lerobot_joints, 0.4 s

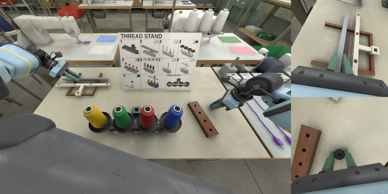R joints 95 47 -64 93 -103 82 -21, 578 -249 778, 12 23 -97, 88 -47 0, 31. L joints 113 62 -105 34 -34 86 -111, 536 581 787, 19 -61 -77, -96 -29 0, 16. Torso joints 327. Base. Head 17 53. Camera 210 22 1219, 57 17 -80, 29 -96 0
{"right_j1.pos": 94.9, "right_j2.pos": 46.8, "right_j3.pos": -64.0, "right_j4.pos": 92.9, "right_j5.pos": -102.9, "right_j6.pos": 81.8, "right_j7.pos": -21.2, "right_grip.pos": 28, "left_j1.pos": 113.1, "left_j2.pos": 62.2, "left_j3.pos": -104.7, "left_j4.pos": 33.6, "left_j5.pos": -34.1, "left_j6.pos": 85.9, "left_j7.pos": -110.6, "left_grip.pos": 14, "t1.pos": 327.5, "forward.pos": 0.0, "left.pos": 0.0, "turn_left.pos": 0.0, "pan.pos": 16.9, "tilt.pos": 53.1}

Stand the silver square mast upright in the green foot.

{"right_j1.pos": 95.4, "right_j2.pos": 46.9, "right_j3.pos": -63.8, "right_j4.pos": 93.3, "right_j5.pos": -102.5, "right_j6.pos": 82.5, "right_j7.pos": -21.0, "right_grip.pos": 13, "left_j1.pos": 114.6, "left_j2.pos": 63.2, "left_j3.pos": -105.0, "left_j4.pos": 35.6, "left_j5.pos": -35.2, "left_j6.pos": 85.5, "left_j7.pos": -109.3, "left_grip.pos": 0, "t1.pos": 327.5, "forward.pos": 0.0, "left.pos": -0.1, "turn_left.pos": 0.0, "pan.pos": 16.9, "tilt.pos": 53.1}
